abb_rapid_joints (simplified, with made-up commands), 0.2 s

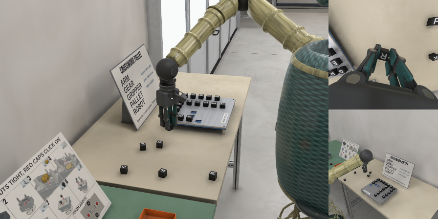R joints 120 25 56 113 -70 -61 -86, 643 -1 124, 1 1 -100, 32 95 2, 24. Torso joints 633. Base. Camera -72 1139 833, 49 -76 -43, -85 -52 -4
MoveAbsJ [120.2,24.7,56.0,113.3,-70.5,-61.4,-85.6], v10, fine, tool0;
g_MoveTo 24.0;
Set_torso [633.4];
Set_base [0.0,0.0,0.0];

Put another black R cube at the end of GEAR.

MoveAbsJ [121.4,31.5,54.3,117.1,-72.3,-62.9,-96.1], v400, fine, tool0;
g_MoveTo 0.0;
Set_torso [632.1];
Set_base [0.0,0.1,0.0];
